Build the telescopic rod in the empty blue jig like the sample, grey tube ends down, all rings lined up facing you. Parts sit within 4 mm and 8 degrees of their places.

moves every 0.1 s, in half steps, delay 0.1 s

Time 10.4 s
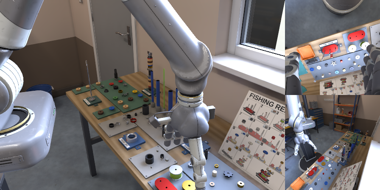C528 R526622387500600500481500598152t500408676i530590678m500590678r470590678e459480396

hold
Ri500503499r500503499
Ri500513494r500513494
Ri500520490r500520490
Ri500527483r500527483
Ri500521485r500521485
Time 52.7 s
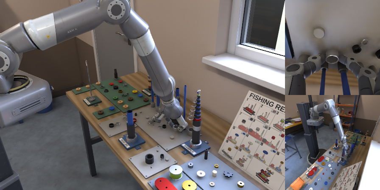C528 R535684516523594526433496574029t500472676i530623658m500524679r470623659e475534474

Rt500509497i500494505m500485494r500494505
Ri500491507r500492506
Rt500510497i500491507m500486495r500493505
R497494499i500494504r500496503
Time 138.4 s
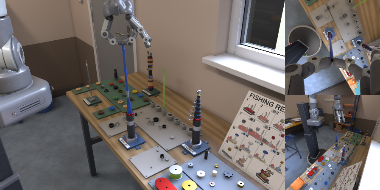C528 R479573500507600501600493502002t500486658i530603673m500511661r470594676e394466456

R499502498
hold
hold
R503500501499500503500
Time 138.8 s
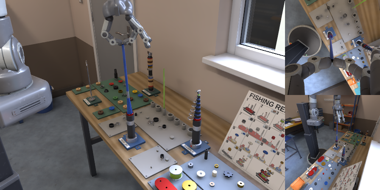C528 R479573500507600501600493502002t500486658i530603673m500511661r470594676e394466456

R505500502
R506504504
R503508501
R501522497
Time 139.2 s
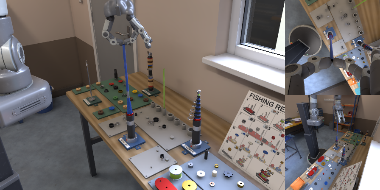C528 R480574500506600501600494502002t500486658i530603673m500511661r470594676e393467462

R500542500e496508548
R500568500
R501588502
R500596500
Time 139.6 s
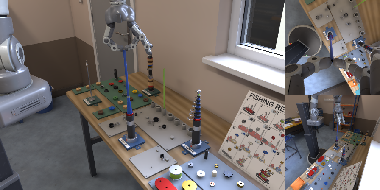C528 R480582500505600501600494502002t500485658i530603673m500511660r470594676e393469471

R501598497500500500500
R499598498
R497598499
R499598498
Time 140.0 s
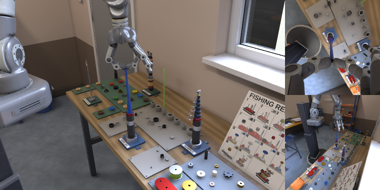C528 R480602500505600500600495503002t500485658i530603673m500511660r470594676e399474486

R499596498e544538552
R500584500502500499500e540534543
R497570499
R497554499
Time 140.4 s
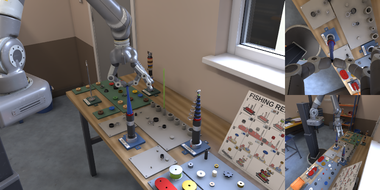C528 R481623500505600501600495503002t500485658i530603673m500511660r470594676e409483498

R499540498
R500528500
R500518500
hold
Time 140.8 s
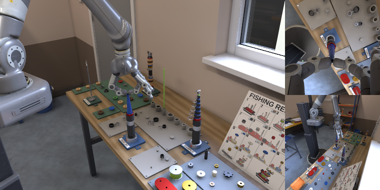C528 R481629500505600501600495502002t500485658i530603673m500511660r470594676e412485500

R498512501
hold
R498512501
R498510501t500508496i500504498m500486493
R498502501t500503499i500501499m500495498
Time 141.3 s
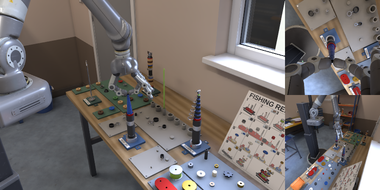C528 R481629500505600501600495502003t500485657i530604673m500511659r470594676e413485500

R498494501t500499500i500499500m500501500
R500494500t500498500i500499501m500502500
R500496500t500496500m500504500
Rt500495500m500505500
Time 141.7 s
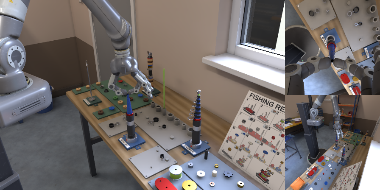C528 R480628500505600501600495503005t500484657i530604673m500512659r470594676e412485499

Ri500507495m500505500r500511495
Rt500500501i500511492m500501500r500520489
R504488503500502500500t500493500i500511492m500508500
R509472509500508500500t500486501i500513490m500514501r500515490
